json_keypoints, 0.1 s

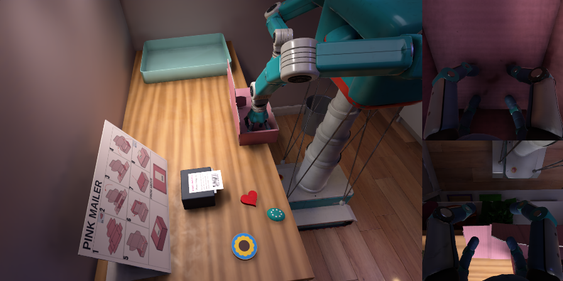R 250 -208 93, 1 -1 -100, 71 71 0, 69, tips 0 -41 123, 42 0 123, 0 41 123, -42 0 123. L 383 25 14, 0 0 -100, -71 -71 0, 60, tips 0 37 123, 36 0 122, 0 -37 122, -37 0 122. Base. Camera 605 751 795, -2 -66 -75, -99 9 -6
{"right": {"points": [248.0, -206.2, 213.4, 218.0, -239.3, 93.4, 281.1, -176.1, 93.4], "thumb": [0.0, -41.3, 122.9], "index": [41.5, 0.0, 122.7], "middle": [0.0, 41.5, 122.9], "ring": [-41.5, 0.0, 122.9]}, "left": {"points": [382.7, 24.2, 134.5, 354.7, -3.7, 14.3, 411.3, 52.9, 14.7], "thumb": [0.0, 36.6, 122.7], "index": [35.5, 0.0, 122.3], "middle": [0.0, -36.9, 122.5], "ring": [-37.4, 0.0, 122.4]}, "base": [0.0, 0.0, 0.000]}

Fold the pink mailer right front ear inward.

{"right": {"points": [249.1, -209.6, 188.3, 217.9, -242.8, 68.5, 281.8, -179.9, 68.0], "thumb": [0.0, -41.4, 122.9], "index": [41.9, 0.0, 122.8], "middle": [0.0, 41.3, 123.0], "ring": [-41.5, 0.0, 122.7]}, "left": {"points": [381.6, 25.6, 122.7, 352.8, -1.5, 2.5, 409.8, 55.5, 3.0], "thumb": [0.0, 36.7, 123.1], "index": [37.2, 0.0, 123.5], "middle": [0.0, -37.6, 123.7], "ring": [-36.3, 0.0, 123.5]}}
